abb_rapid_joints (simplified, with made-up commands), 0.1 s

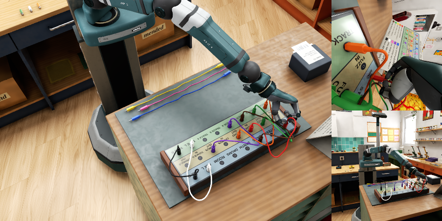R joints -34 72 51 -1 -62, 765 446 99, 73 -15 -67, 20 98 0, 0, tips 17 35 107, 19 57 108, 6 43 74. Torso joints 706. Base. Camera 1245 -135 1147, -56 16 -81, 38 92 -7
MoveAbsJ [-33.9,71.6,51.3,-0.6,-61.7], v10, fine, tool0;
g_MoveTo 0.0;
Set_thumb [17.4,35.1,106.6];
Set_index [18.8,56.6,108.0];
Set_middle [6.3,43.5,73.9];
Set_torso [705.6];
Set_base [0.0,0.0,0.0];

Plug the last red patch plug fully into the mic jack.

MoveAbsJ [-33.8,71.5,51.7,-1.0,-61.7], v20, fine, tool0;
g_MoveTo 1.2;
Set_thumb [17.5,31.1,106.8];
Set_index [18.8,51.6,108.0];
Set_middle [6.2,43.5,73.9];
